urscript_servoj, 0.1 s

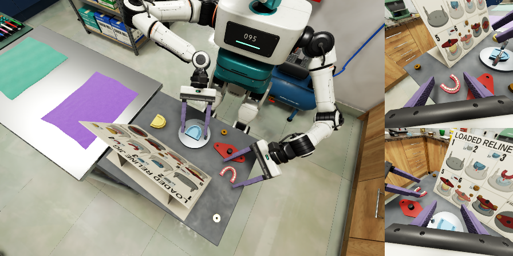R joints 108 35 -108 125 -135 63 86, 528 -46 120, 73 26 -63, 35 -94 1, 76. L joints 36 39 -25 102 -113 66 -17, 590 152 46, 53 -59 -62, -74 -67 0, 92. Torso joints 331. Base. Camera 796 86 736, -40 -21 -89, -46 89 0
servoj([1.8895, 0.6128, -1.8791, 2.1857, -2.3506, 1.1061, 1.5008]) # right
rq_move(103) # right
servoj([0.6245, 0.6780, -0.4414, 1.7814, -1.9705, 1.1515, -0.2985]) # left
rq_move(72) # left
set_torso([0.331])
set_base([0.000, 0.000, 0.0000])

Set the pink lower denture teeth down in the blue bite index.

servoj([1.8784, 0.5495, -1.8634, 2.1719, -2.3722, 1.2066, 1.6052]) # right
servoj([0.6245, 0.6785, -0.4410, 1.7822, -1.9695, 1.1515, -0.2992]) # left
set_base([0.000, 0.000, -0.0003])
